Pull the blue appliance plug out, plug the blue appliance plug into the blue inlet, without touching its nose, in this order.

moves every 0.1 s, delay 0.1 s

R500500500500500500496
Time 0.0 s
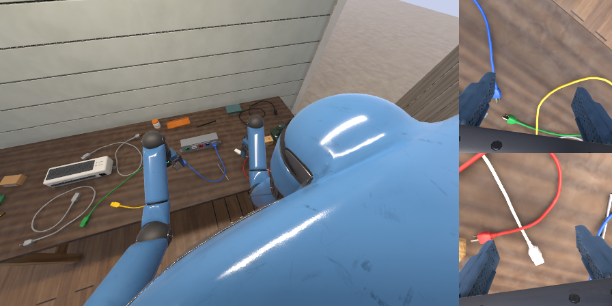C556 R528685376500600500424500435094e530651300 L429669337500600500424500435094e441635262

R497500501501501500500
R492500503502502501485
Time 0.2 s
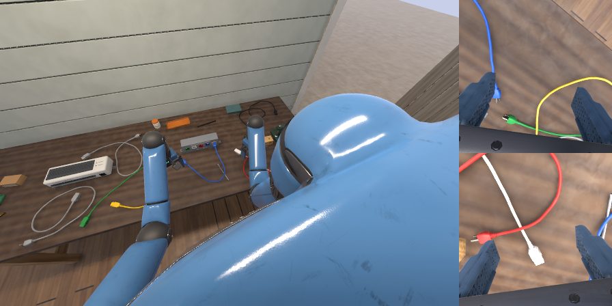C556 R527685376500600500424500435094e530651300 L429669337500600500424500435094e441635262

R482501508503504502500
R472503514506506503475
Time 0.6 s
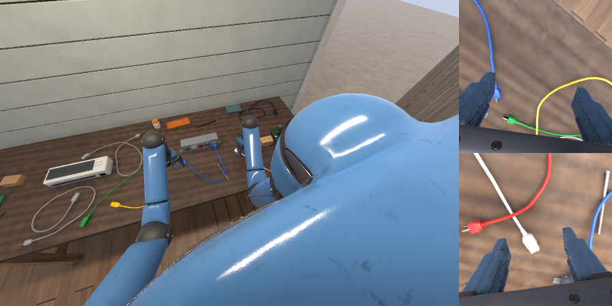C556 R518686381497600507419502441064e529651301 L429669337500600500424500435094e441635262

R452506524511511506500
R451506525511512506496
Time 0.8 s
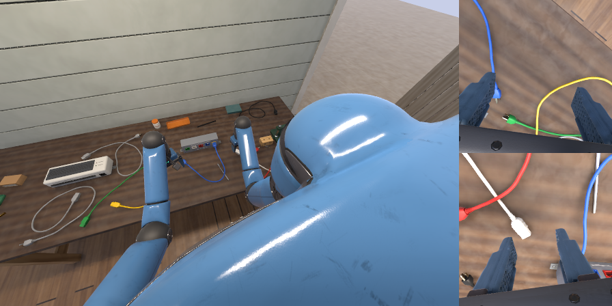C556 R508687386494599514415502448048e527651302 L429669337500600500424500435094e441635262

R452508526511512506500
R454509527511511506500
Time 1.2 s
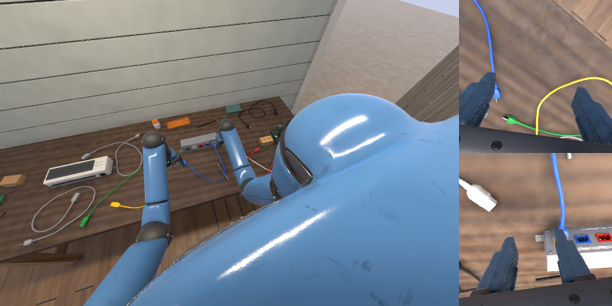C556 R487691398490595531407502464046e521649305 L429669337500600500424500435094e441635262

R475510517507507504500
R485506511505504503500
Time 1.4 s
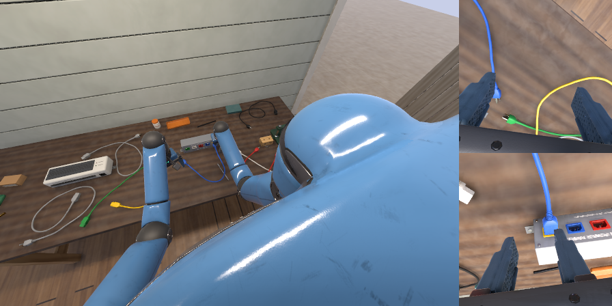C556 R480694402489592537405501470046e518648307 L429669337500600500424500435094e441635262

R493503506
hold
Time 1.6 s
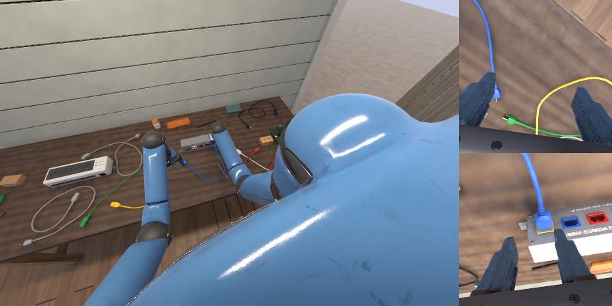C556 R478695404489591540404500473046e517648308 L430669337500600500424500435094e441635262

hold
R500500500
R499502501
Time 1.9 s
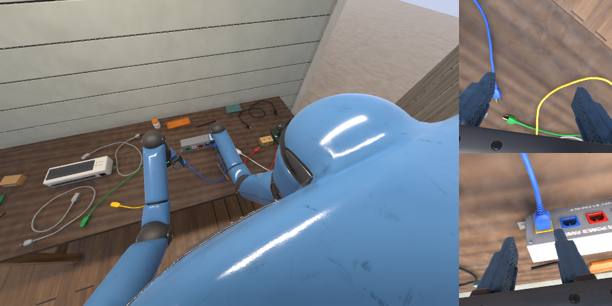C556 R477695404488591540404500473046e517647308 L429669337500600500424500435094e441635262

R498506502
R496512503
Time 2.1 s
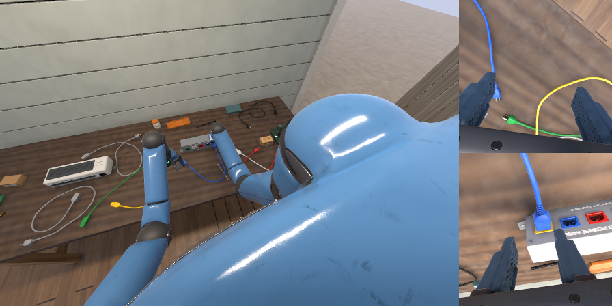C556 R477696405488591540404500473046e517647308 L429669337500600500424500435094e441635262

R494517505
R493523507501500500500
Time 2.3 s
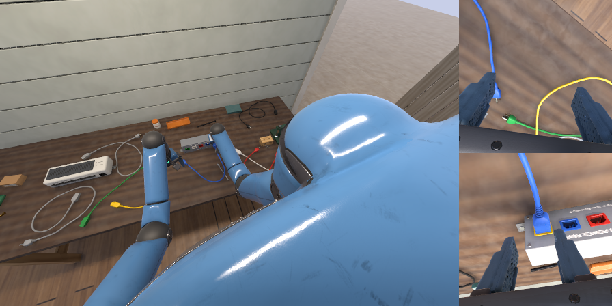C556 R476698405488591540404500473046e516647309 L429669337500600500424500435094e441635262

R493527507
R495525506
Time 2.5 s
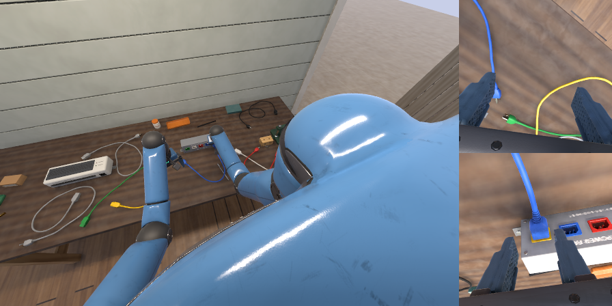C556 R474704407488591541404500473046e515646311 L429669337500600500424500435094e441635262

R497520505
R498514503
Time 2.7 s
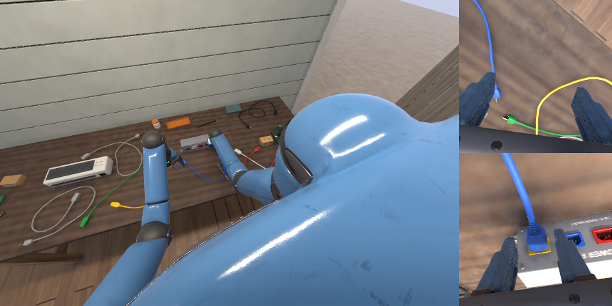C556 R473709408489591541404500473046e514645313 L429669337500600500424500435094e441635262

R499508502
hold
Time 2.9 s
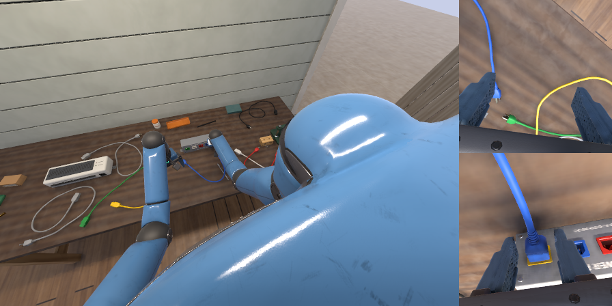C556 R473713409489591541404500473046e513644314 L429669337500600500424500435094e441635262

hold
R500500500500500500460
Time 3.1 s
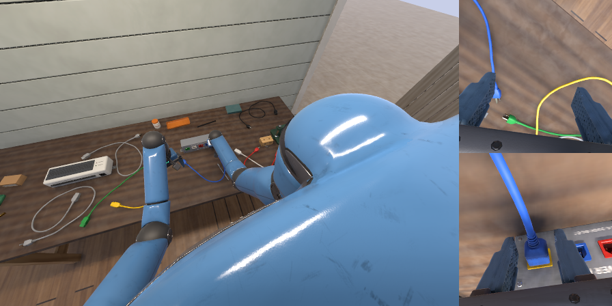C556 R473714409489591541404500473046e513644315 L429669337500600500424500435094e441635262

R500500500500500500460
R500499500500500500460
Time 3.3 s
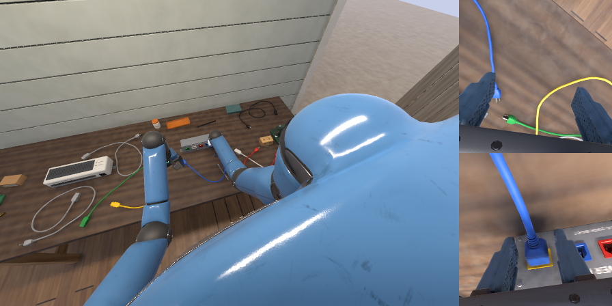C556 R473714409489591541404500473046e513644315 L429669337500600500424500435094e441635262

hold
R500500500500500500466
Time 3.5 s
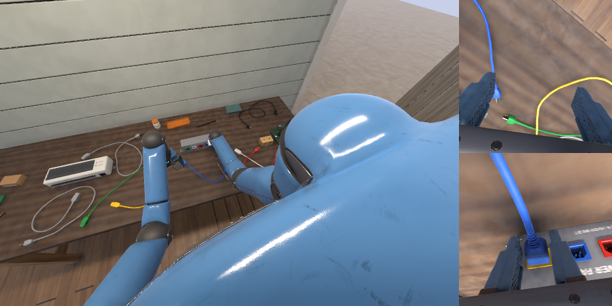C556 R473714409489591541404500473027e513644315 L429669337500600500424500435094e441635262

hold
hold
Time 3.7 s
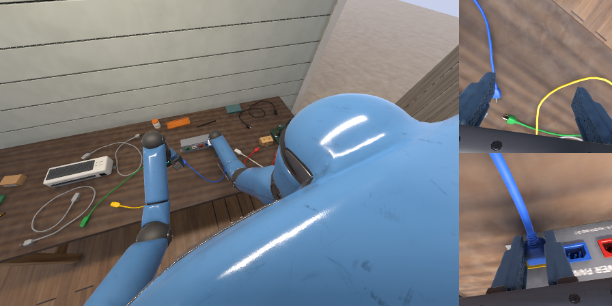C556 R473714410489591541404500473025e513644315 L429669337500600500424500435094e441635262

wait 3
R501500496
R502501493
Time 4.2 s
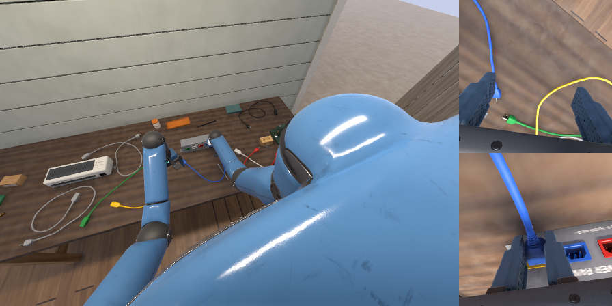C556 R473714409488590541404500473025e513644315 L429669337500600500424500435094e441635262

R503501489
R504500485
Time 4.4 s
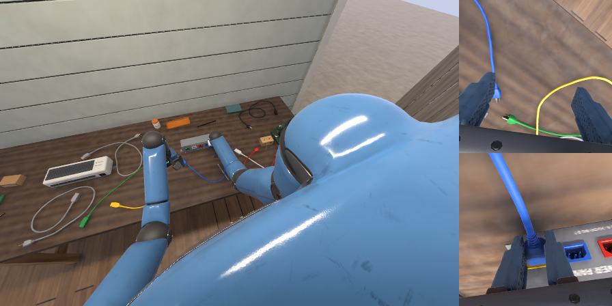C556 R473714408488590542404500473025e514644312 L430669336500600500424500435094e441635261

R506500480
R506499477
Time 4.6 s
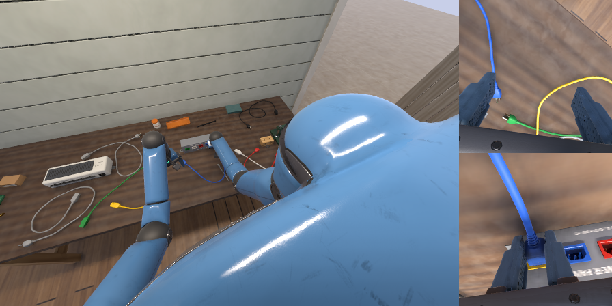C556 R473714407488590542404500473025e514645310 L430669336500600499424500435094e441635260

R502499477
R493499485
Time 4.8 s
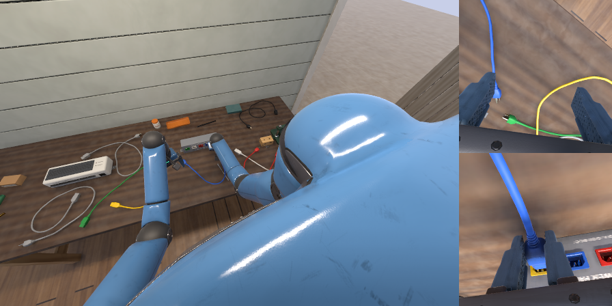C556 R474714403489590541404500473025e516647308 L429669337500600500424500435094e441635262

R484501491
R478502495 L499501502
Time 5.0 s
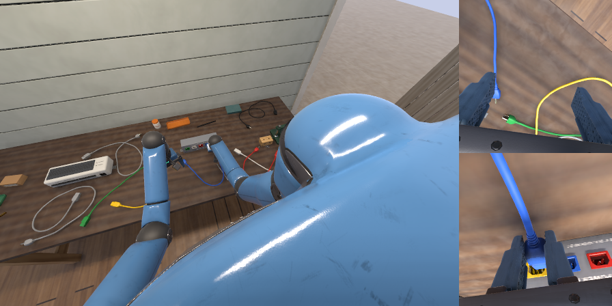C556 R472714401489590541404500473025e515648308 L429668337500600500424500435094e440635263

R479501499
R483499502
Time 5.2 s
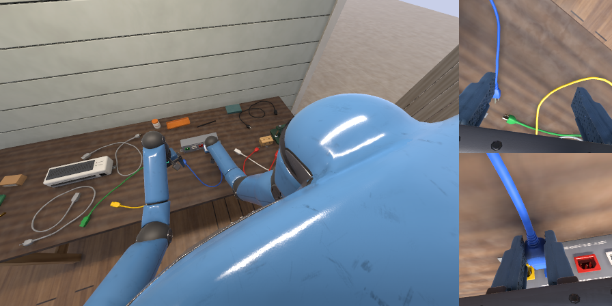C556 R467714399489591541404500473025e514647306 L429669337500600500424500435094e441635262

R490498503
R496498503
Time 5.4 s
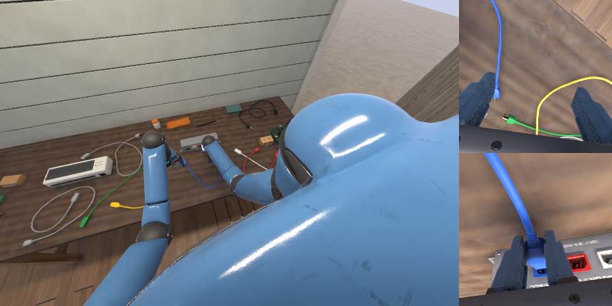C556 R464714400489591541404500473025e512646308 L430669337500600500424500435094e441635261

hold
hold
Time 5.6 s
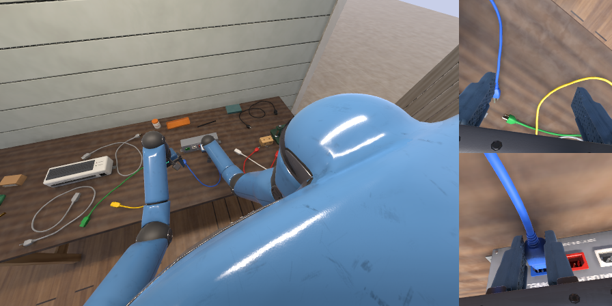C556 R463714401489591541404500473025e511646310 L429668337500600500424500435094e441635262

hold
hold
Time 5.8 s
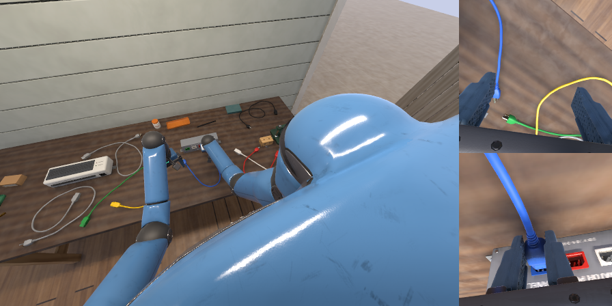C556 R463714401489591541404500473025e511646310 L429668337500600500424500435094e441635262

R499499502
R499499503501500501500
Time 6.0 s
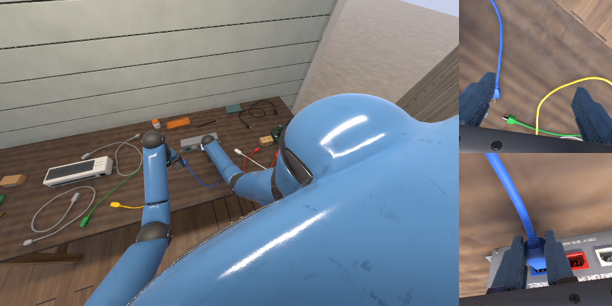C556 R463714401489591541404500473025e511646309 L429669337500600500424500435094e441635262

R499499504
R499500504
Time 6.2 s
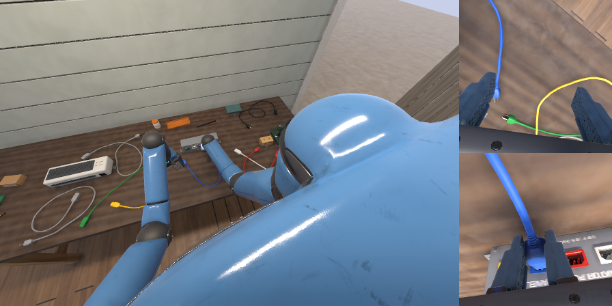C556 R463714402488590542404500473025e511645310 L429669337500600500424500435094e441635262

R498500506
R498499507
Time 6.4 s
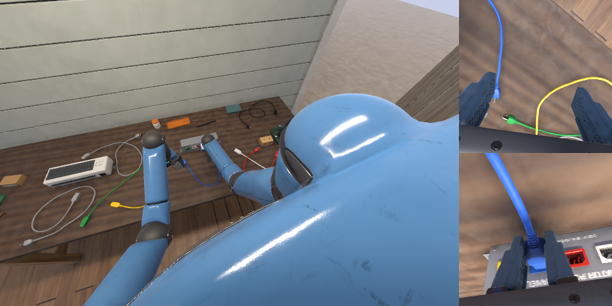C556 R463714403488590542404500473025e510645311 L429668337500600500424500435094e441635262

hold
hold
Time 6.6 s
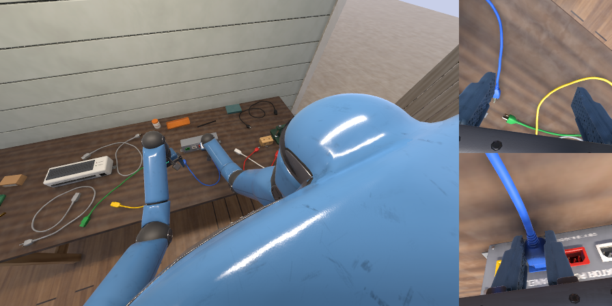C556 R462714404488590541404500472025e510644313 L429668337500600500424500435094e441635262

hold
R498499507
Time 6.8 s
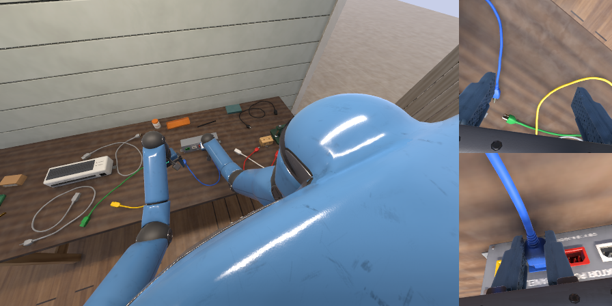C556 R462714404488590541404500472025e509644313 L429668337500600500424500435094e441635262

R497498511502501500500
R497498513
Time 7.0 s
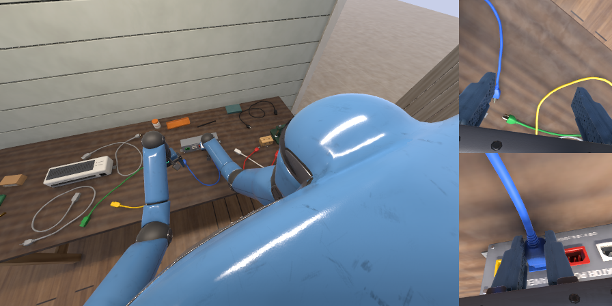C556 R462714405488590541404500473025e509644314 L429668337500600500424500435094e441635262

R496497514502500501500
R496497516
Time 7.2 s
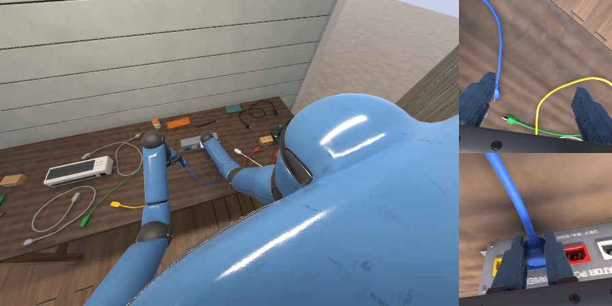C556 R462714406489590541404500473025e508643315 L429668337500600500424500435094e441635263

R495497518503500501500
R495497518
